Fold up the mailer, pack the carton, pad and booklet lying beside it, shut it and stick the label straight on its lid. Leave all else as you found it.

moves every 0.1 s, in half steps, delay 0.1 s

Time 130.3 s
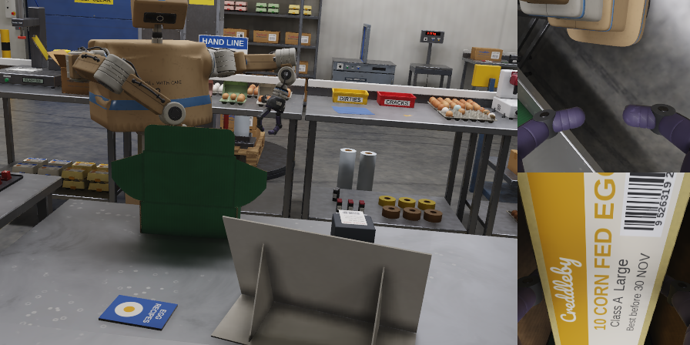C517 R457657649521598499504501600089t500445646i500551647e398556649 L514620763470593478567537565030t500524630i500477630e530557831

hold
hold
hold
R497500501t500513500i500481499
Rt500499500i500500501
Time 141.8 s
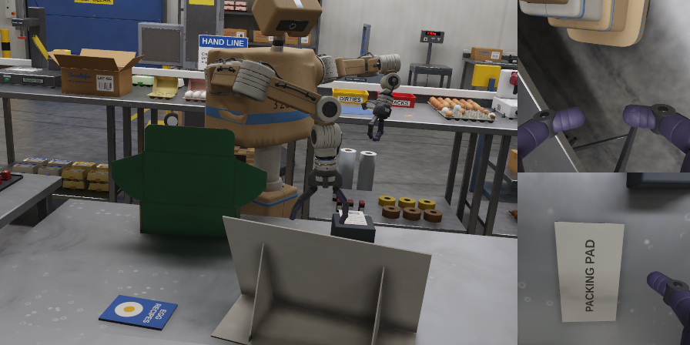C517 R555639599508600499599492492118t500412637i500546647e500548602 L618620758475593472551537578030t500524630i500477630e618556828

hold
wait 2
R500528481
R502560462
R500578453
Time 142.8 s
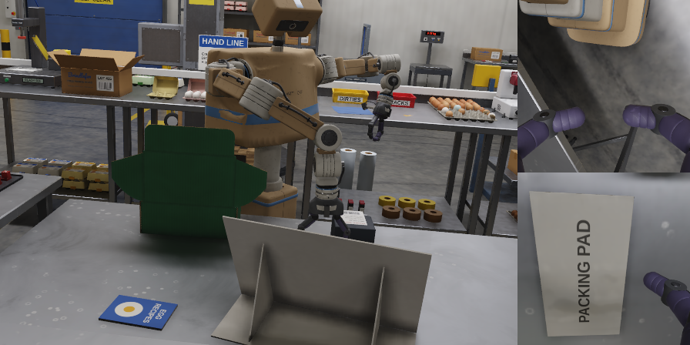C517 R556658588507600500599493492116t500412637i500544647e506560604 L618620758475593472551537578030t500524630i500477630e618556828

R500544474
R498534485
R499524494
R497512501
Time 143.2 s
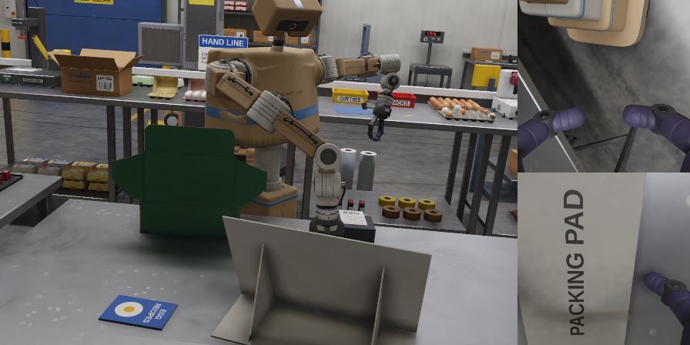C517 R557668582507600500599493492116t500412637i500544647e512569608 L618620758475593472551537578030t500524630i500477630e618556828

hold
Ri500503501
hold
Rt500510506i500495501
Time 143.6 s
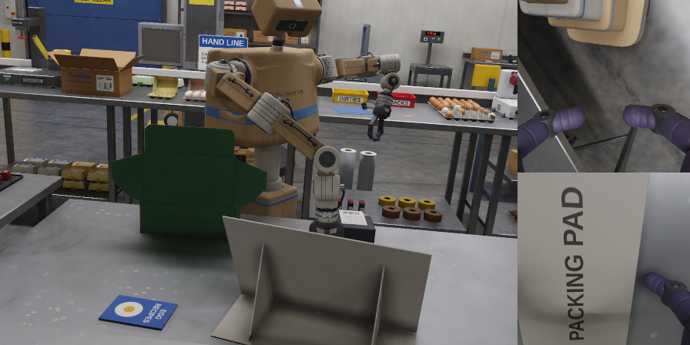C517 R557669582508600499599492492116t500411637i500543646e512570609 L618620758475593472551537578030t500524630i500477630e618556828

Rt500525509
hold
Ri500495500
Rt500514506i500498500
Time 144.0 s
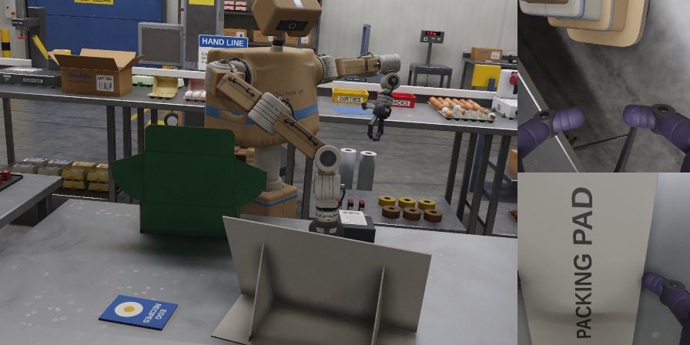C517 R556669582507600499599493492106t500420641i500543647e512570609 L618620758475593472551537578030t500524630i500477630e618556828

Rt500516506i500493499
Rt500518506i500487499
R499508502
Ri500488499
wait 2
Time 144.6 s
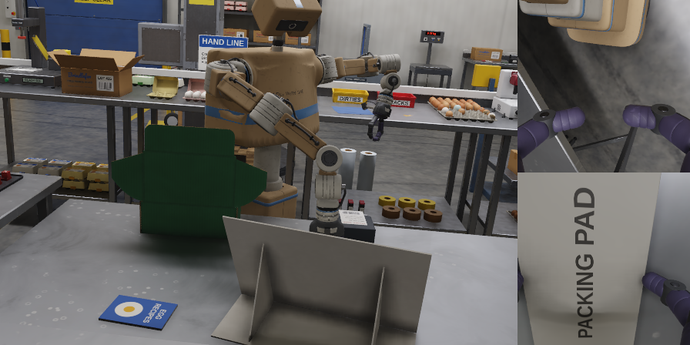C517 R557669582506600499599494492105t500422642i500543646e513570610 L618620758475593472551537578030t500524630i500477630e618556828

R500502500
R500496500
R500490500
R497484501t500513504i500490500
R498468503t500513503i500489499
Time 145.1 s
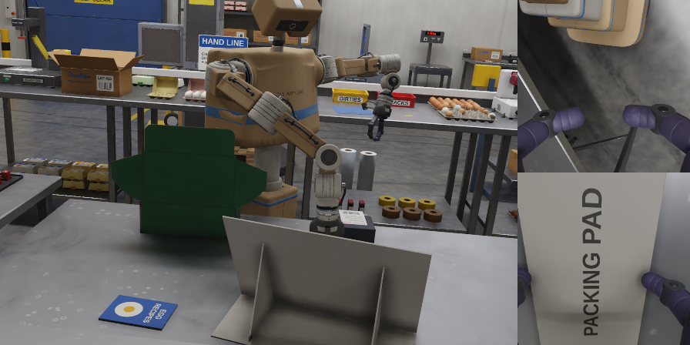C517 R557668582507600499599493492098t500428644i500543646e512569609 L618620758475593472551537578030t500524630i500477630e618556828

R496450502e490462487
R496438502e487452490
R496436500t500509503
R497458501
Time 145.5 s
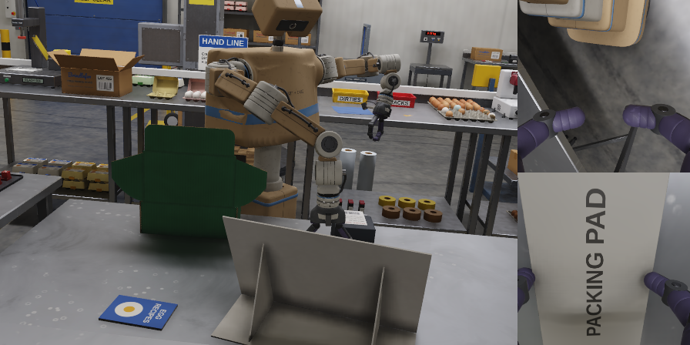C517 R557657582508600499599492492098t500430645i500545647e509562606 L618619758475593472551537578030t500524630i500477630e618556828

R497484501
hold
hold
R499448516
